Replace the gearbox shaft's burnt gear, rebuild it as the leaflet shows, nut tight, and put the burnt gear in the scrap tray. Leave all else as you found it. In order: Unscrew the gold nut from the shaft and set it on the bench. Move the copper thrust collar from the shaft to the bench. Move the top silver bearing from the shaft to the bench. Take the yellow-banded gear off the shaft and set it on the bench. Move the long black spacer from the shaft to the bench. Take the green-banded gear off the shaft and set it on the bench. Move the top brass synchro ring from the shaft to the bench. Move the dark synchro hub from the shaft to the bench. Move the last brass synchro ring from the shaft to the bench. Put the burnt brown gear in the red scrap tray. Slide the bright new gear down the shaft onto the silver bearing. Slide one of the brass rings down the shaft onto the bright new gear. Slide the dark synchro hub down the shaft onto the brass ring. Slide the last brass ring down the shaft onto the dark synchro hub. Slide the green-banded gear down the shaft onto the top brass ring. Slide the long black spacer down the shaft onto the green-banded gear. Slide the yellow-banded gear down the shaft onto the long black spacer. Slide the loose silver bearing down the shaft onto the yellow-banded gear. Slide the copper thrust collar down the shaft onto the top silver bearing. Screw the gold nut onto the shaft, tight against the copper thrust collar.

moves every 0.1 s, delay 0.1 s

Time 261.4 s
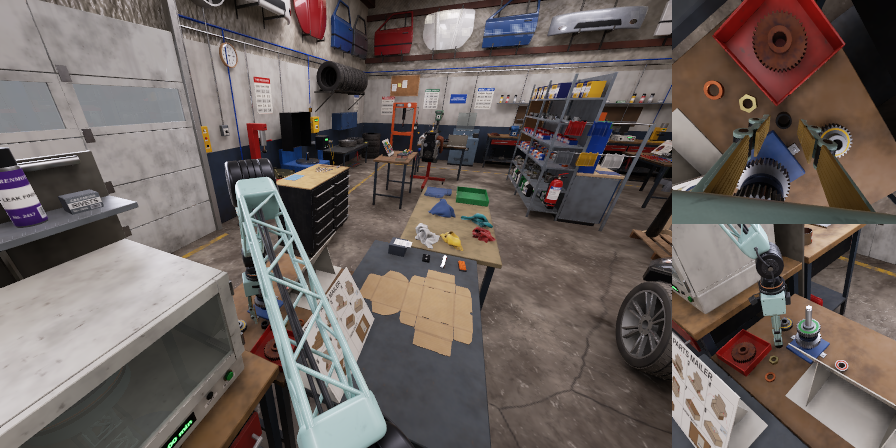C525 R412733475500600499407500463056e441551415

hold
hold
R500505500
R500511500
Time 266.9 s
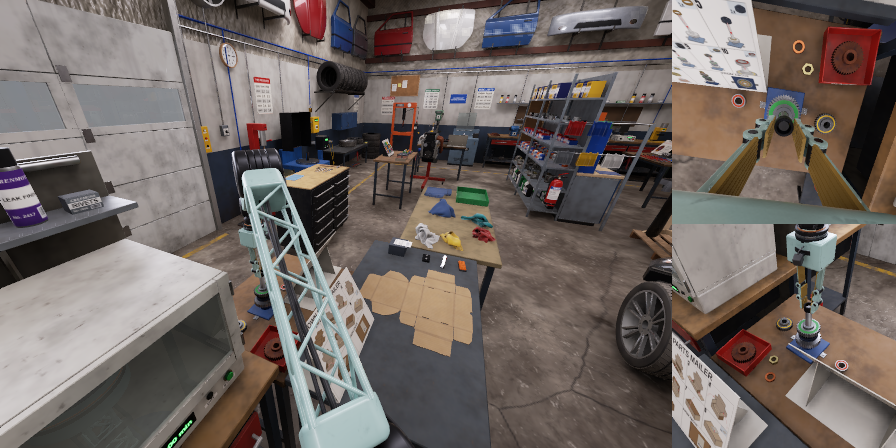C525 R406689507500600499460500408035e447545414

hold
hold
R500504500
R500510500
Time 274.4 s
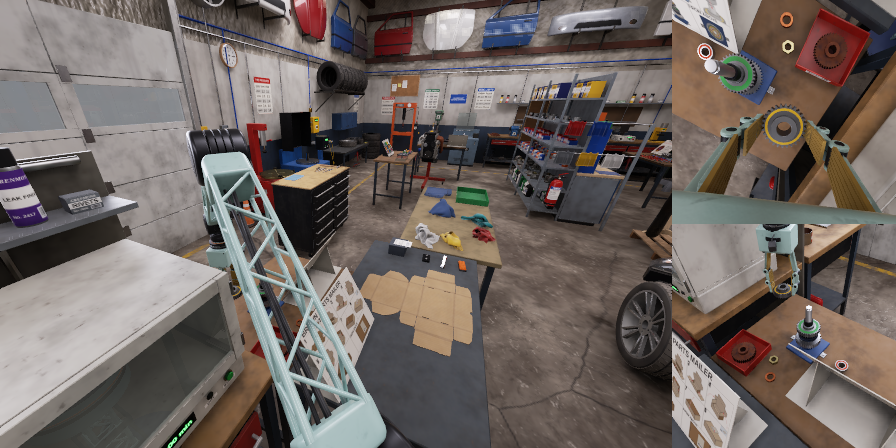C525 R383689475500600501495501400081e431531398

R525464537499512500500
R531478543500513500500
R533490546500514500500
R533499545501514500500
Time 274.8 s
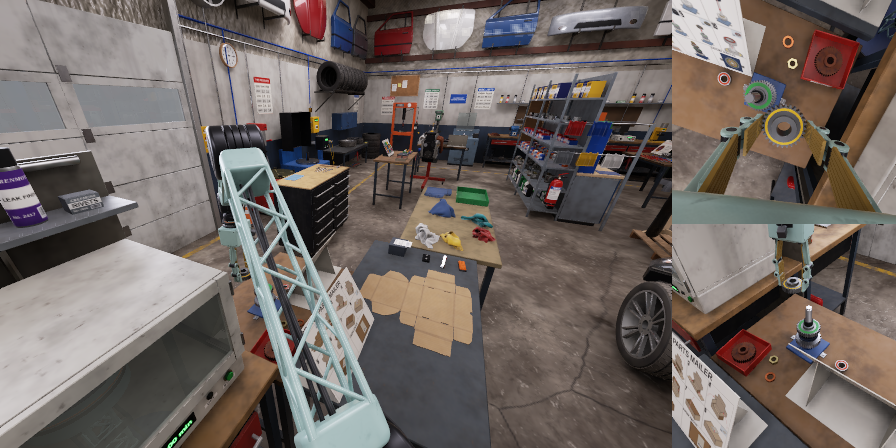C525 R394677491500600499478499403081e440529402

R530504541502513500500
R521513530502509500500
R512519518502506499500
R505519508
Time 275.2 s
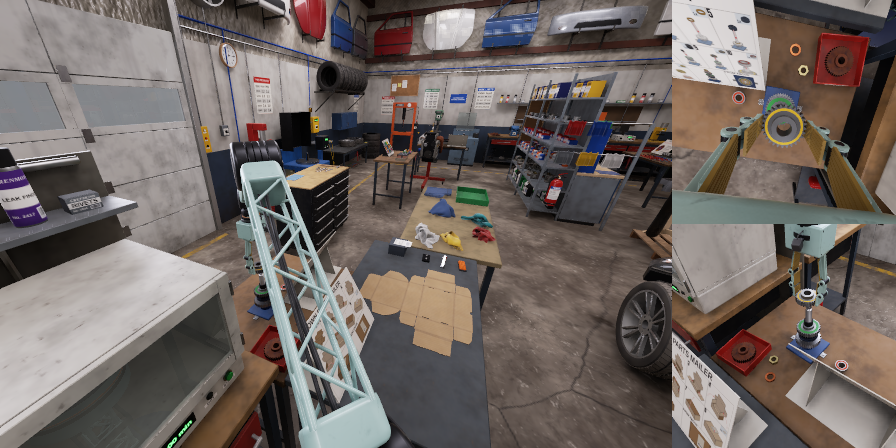C525 R405681506499600498462498408081e447539412

R501513501
R500504499
hold
hold
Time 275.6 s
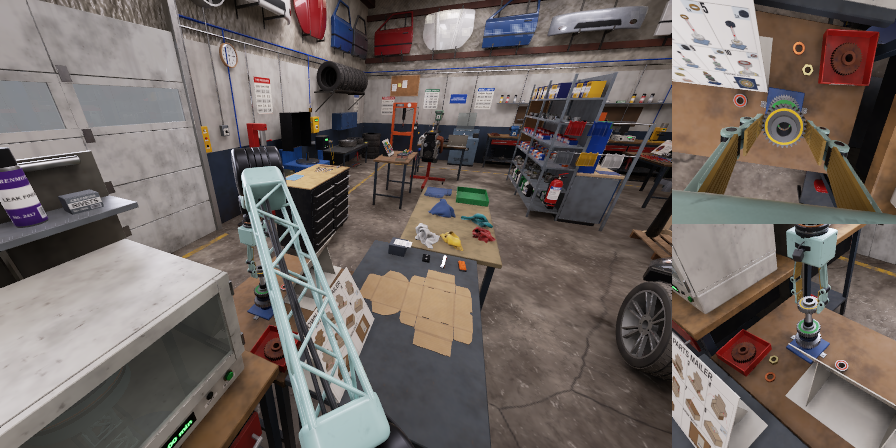C525 R406686507501600500460500408081e447543414

hold
hold
hold
R500500500
R499502500
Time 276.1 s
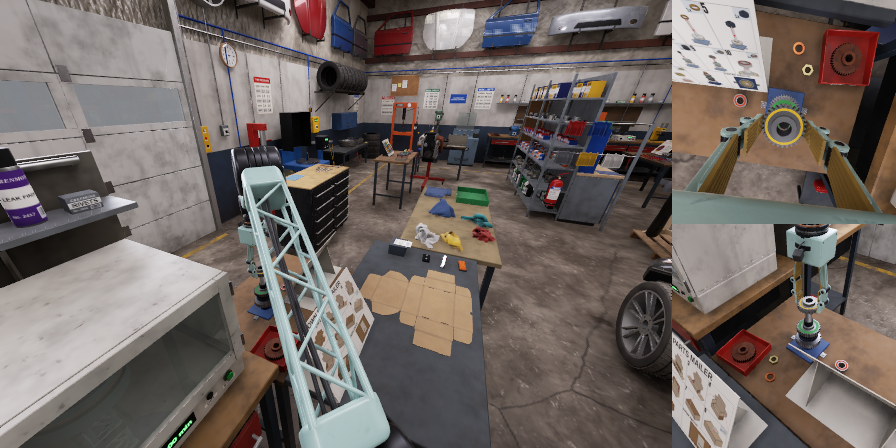C525 R406686507500600500460500408081e447543414

R499504500
R500503499
R501503499
R500504500
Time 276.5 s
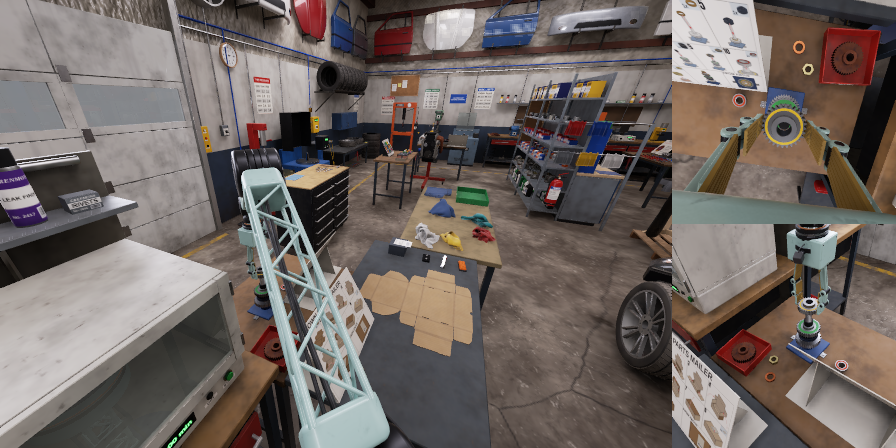C525 R406688507501600500460500408081e447544414

R500504500
R500503500
R500501500
hold
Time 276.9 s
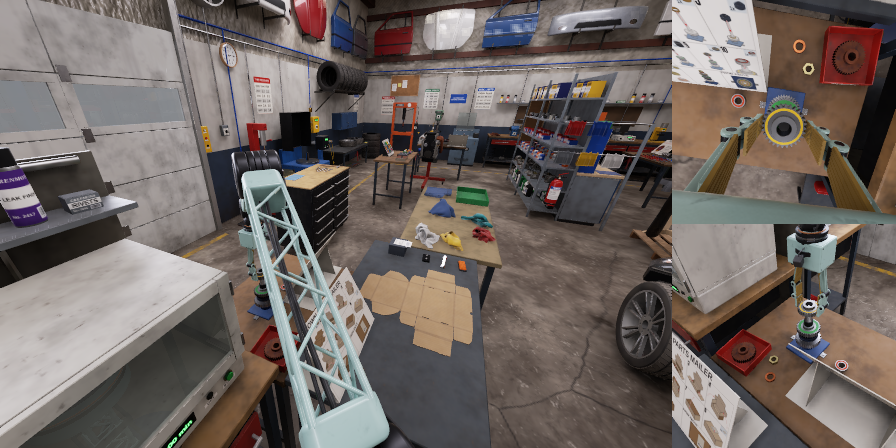C525 R406691507501600500460500408081e447545415

hold
hold
R500502500
R501508500
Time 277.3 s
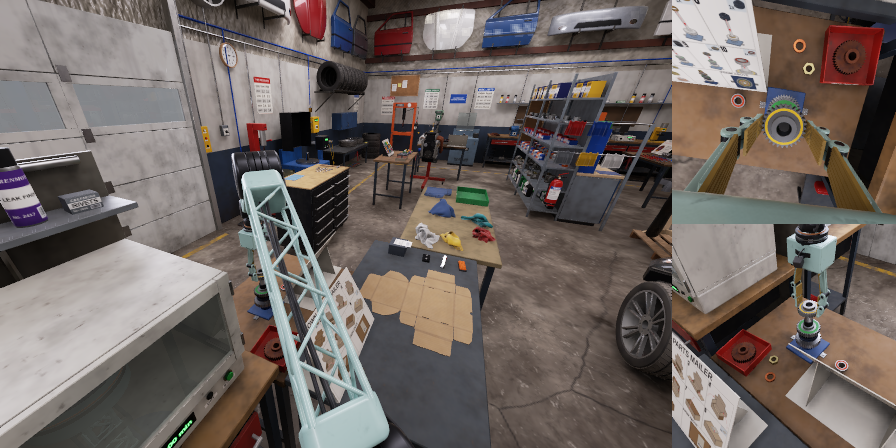C525 R406691507501600500460500408081e447546415

R500517500
R500521500
R500519500501500501500
R500514500
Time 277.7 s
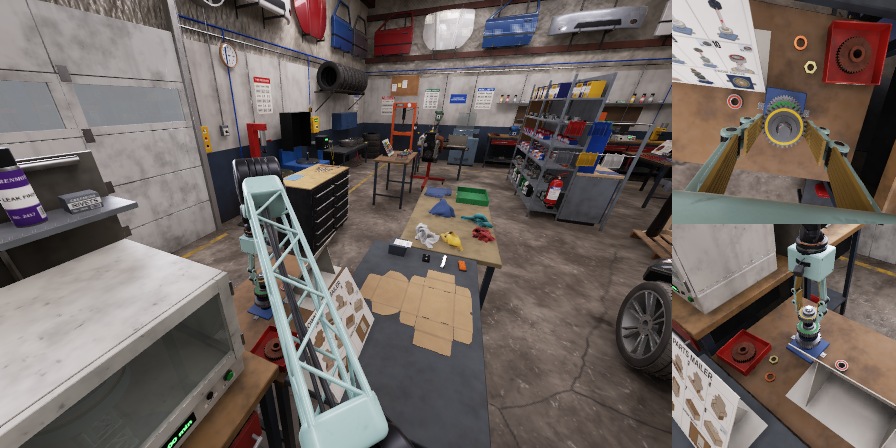C525 R406699507501600499460499408081e446550416

R500507499
R500504500500500500515
R500501500
hold
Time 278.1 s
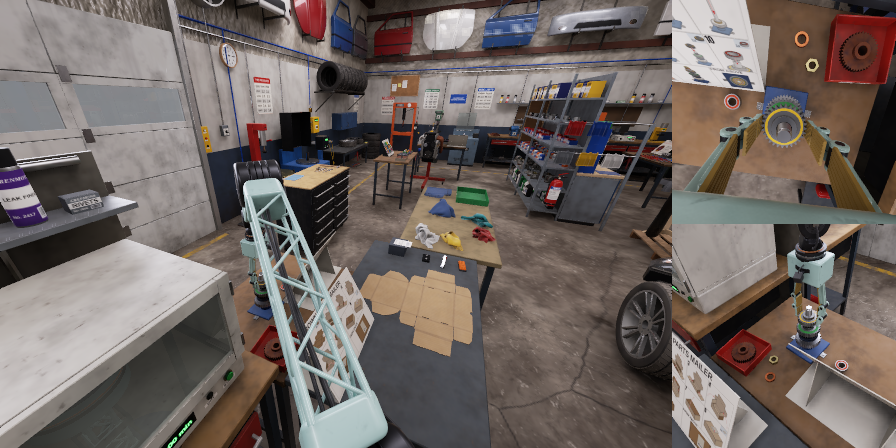C525 R406703507500600500460500408088e446552417

hold
hold
hold
R500494500
R500485500
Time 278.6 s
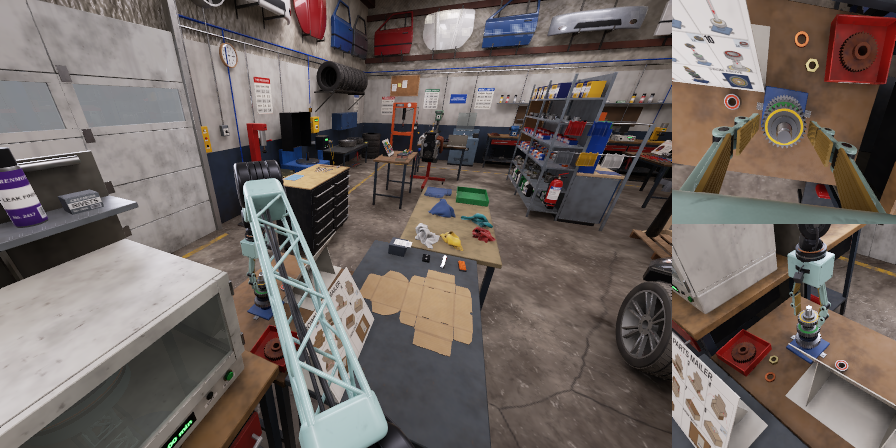C525 R406703507500600500460500408096e446553417

R500470500
R501459500500500500476
R502454502
R503457506
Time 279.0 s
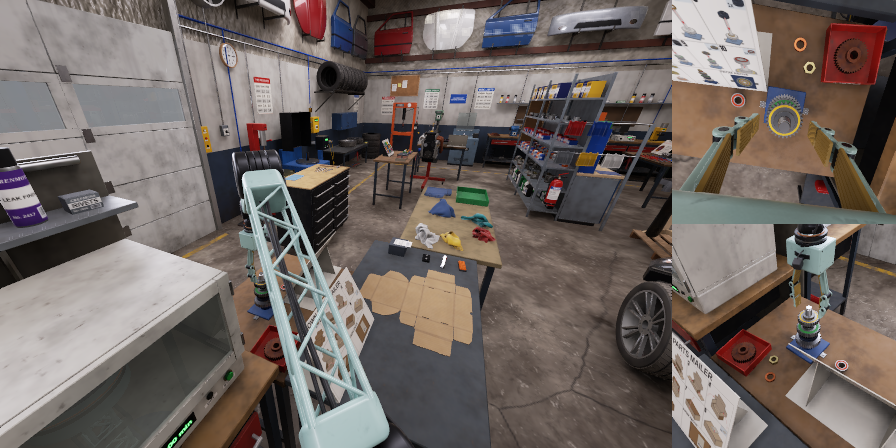C525 R406689507500600501460500408092e447545415

R509470520500500501500
R516483534500500503500
R522500545500500504500
R523513550501500504500
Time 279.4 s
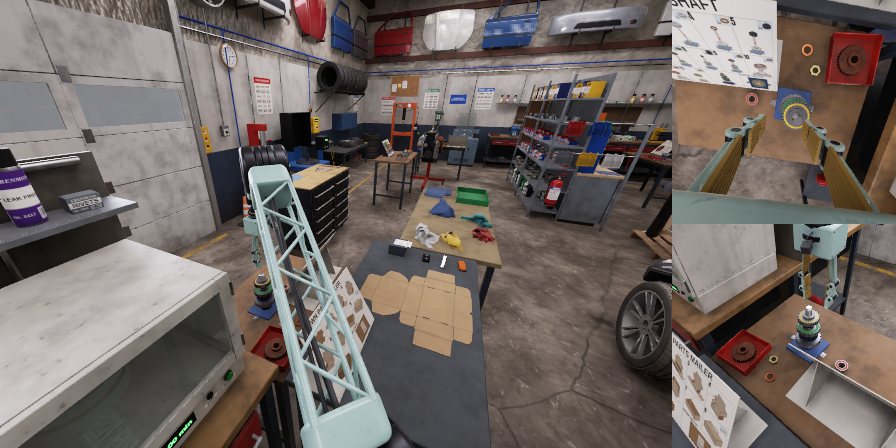C525 R410677517497600501461500408072e451542415

R521526548502500504500
R520537543503500504500
R516547536503500504500
R513553529
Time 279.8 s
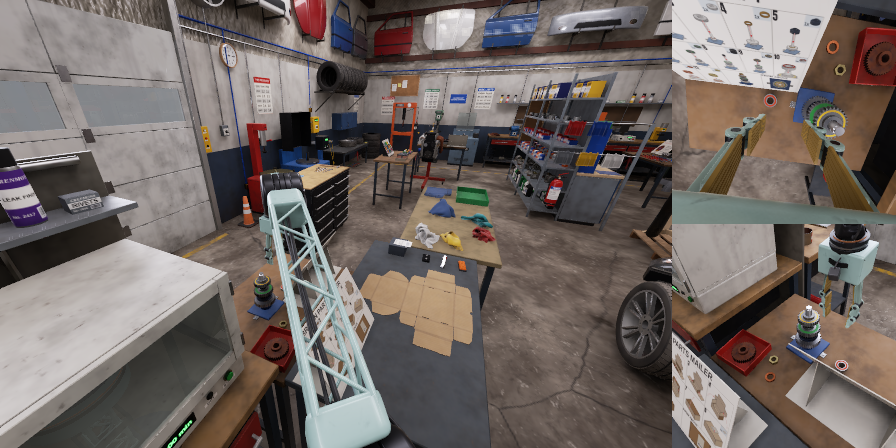C525 R419688535492600501461498408072e459563426

R509557522503500502500
R507559516
R505559511503501502500
R503558508
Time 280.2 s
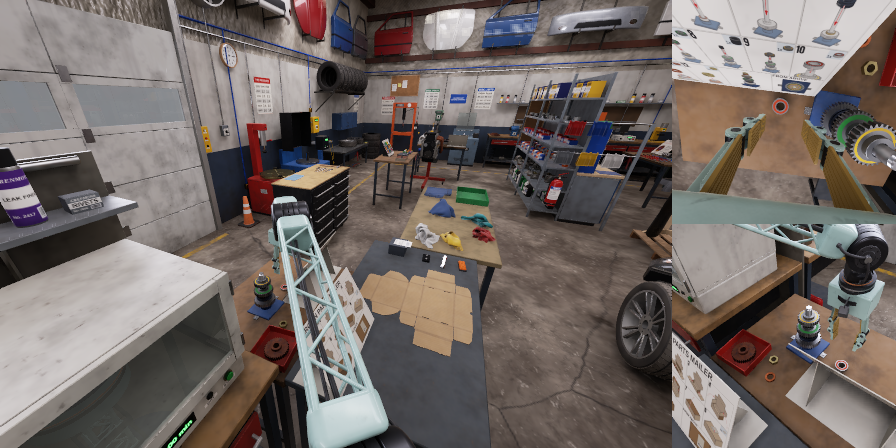C525 R423711544490600502461498408072e462588433

R501551505
R500541503
R500528502
R500517501
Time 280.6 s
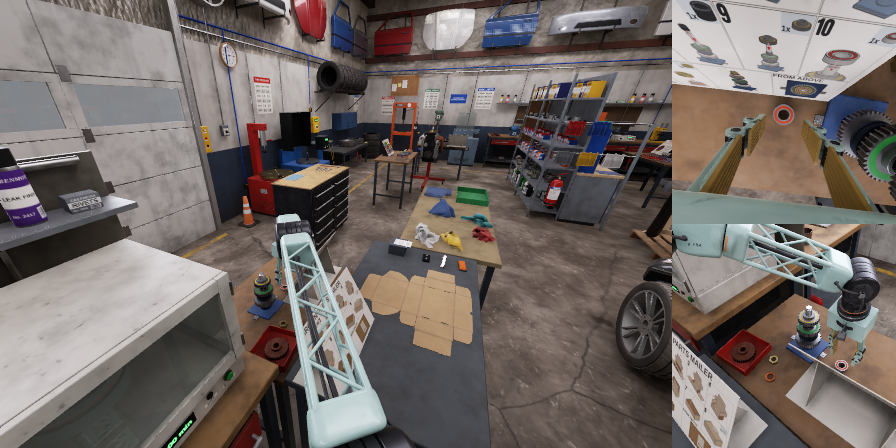C525 R424730545489599503460498408072e463606435

R500507501
R500503500
hold
hold
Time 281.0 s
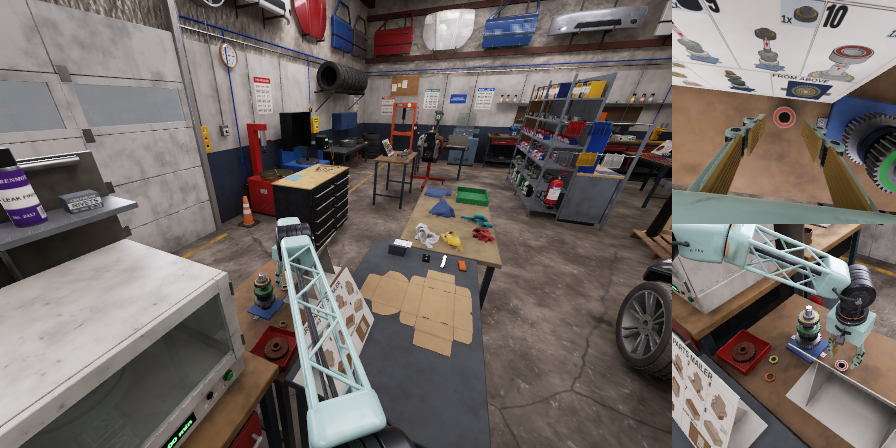C525 R424733546489599504460499408072e463608435

R500505500
R500512500
R500520500
R499522500
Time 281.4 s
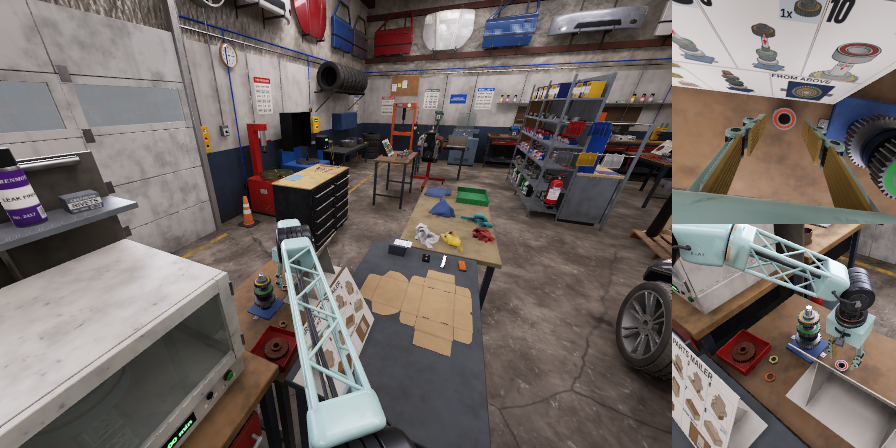C525 R424736545489599504460499408072e463610435

R499518500
R500512500
hold
R500501501
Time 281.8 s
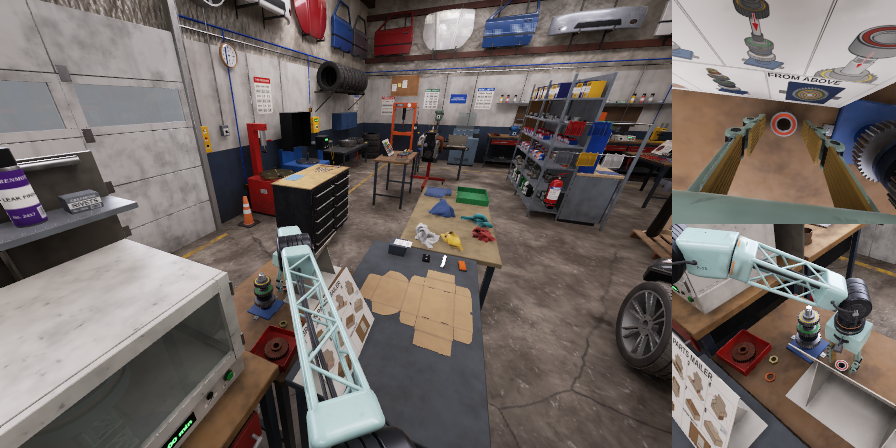C525 R424743545489599504460499408072e463618435

hold
R500500500501500500466
R500500500
hold
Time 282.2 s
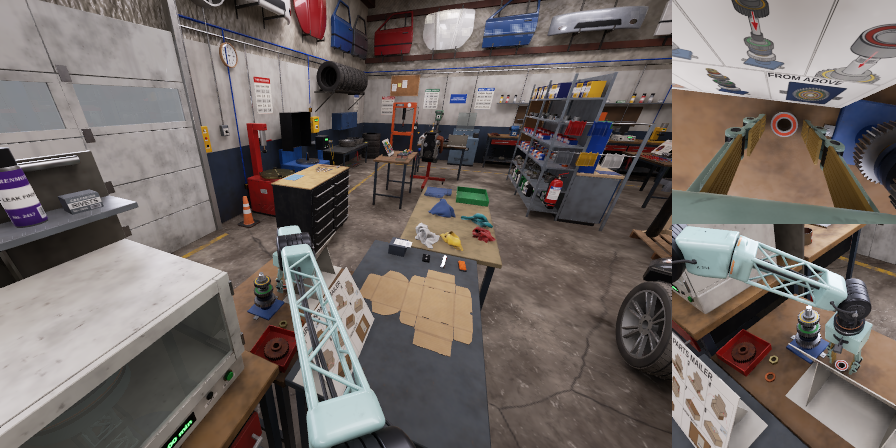C525 R424743545489599505460500408072e463617435

hold
hold
hold
hold
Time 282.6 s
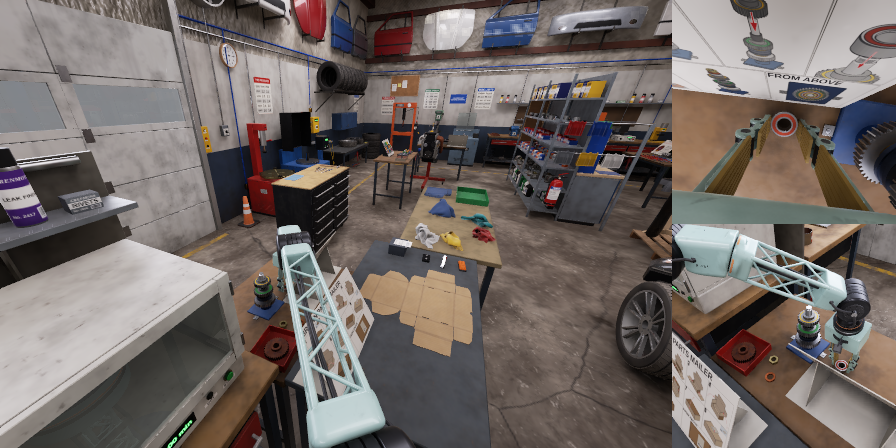C525 R424743546489599505460500408051e463616435

hold
R500494500
R500486500
R500472500
R500461499
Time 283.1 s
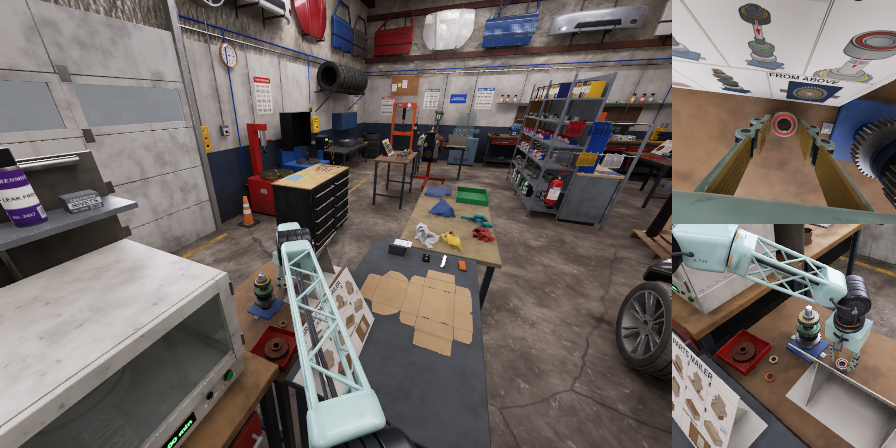C525 R424739546489599506460501408051e463613435

R499449497
R498443494
R495442489
R493442484
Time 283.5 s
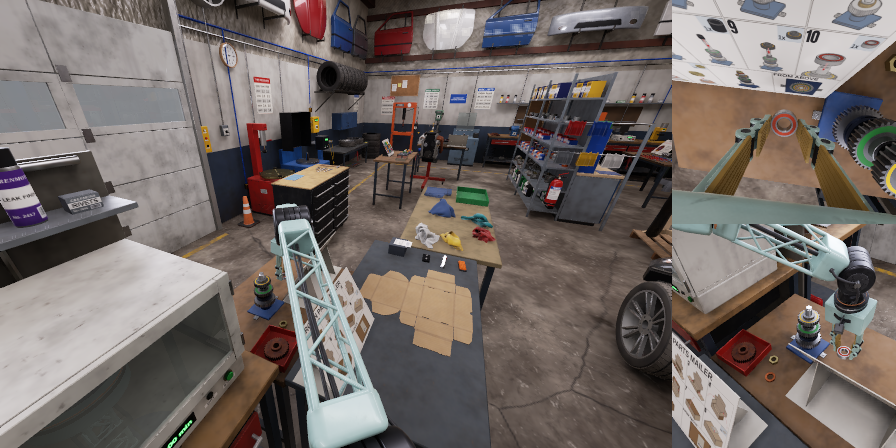C525 R423718544488599507460502408051e463592434

R490445479
R488448473
R485453467
R483457463
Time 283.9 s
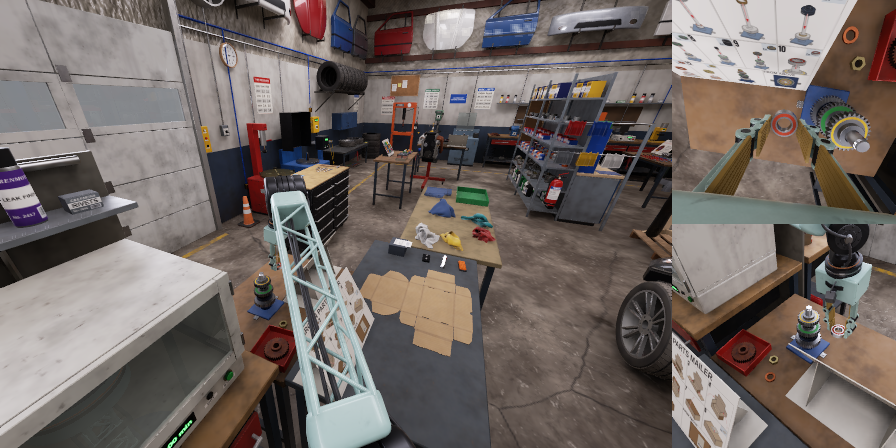C525 R419696535488599507460502408051e461565428

R480463459
R479469456
R480476457
R483485462
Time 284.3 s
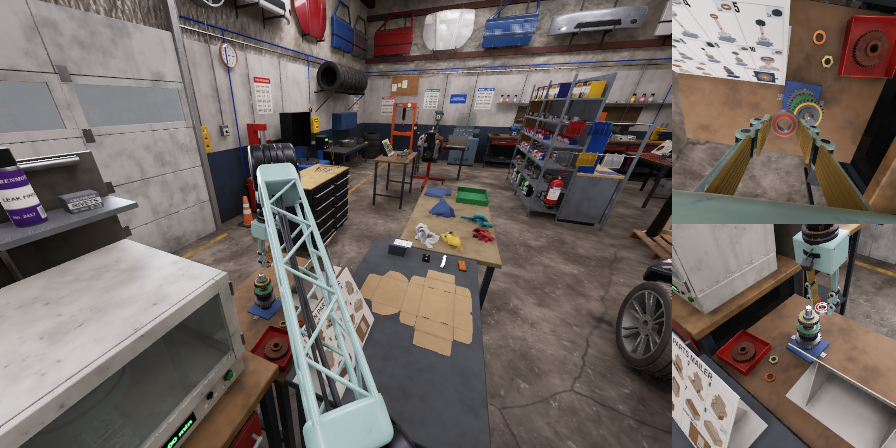C525 R410681518488599508460502408051e457541417

R488501473
R492514483
R496518493
R499514498
